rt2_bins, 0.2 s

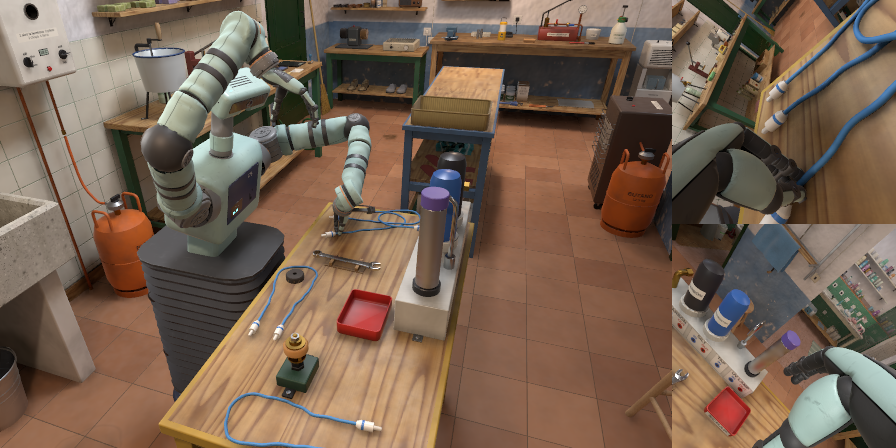R 370 -164 1345, 0 0 -100, 100 0 0, 81, tips 13 -10 103, 18 89 104, 3 90 105. L 368 152 873, -10 -6 -99, 53 -85 0, 1, tips 13 -29 105, 21 -43 106, 6 -43 107. Base. Camera 771 -1090 1662, -27 82 -50, 95 30 -2

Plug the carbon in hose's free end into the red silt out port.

0 128 128 128 128 128 128 0 128 128 128 128 128 128 128 128 128 130 128 146 128 128 132 255 128 128 128 128 128 128 128 128 128 128 128 128
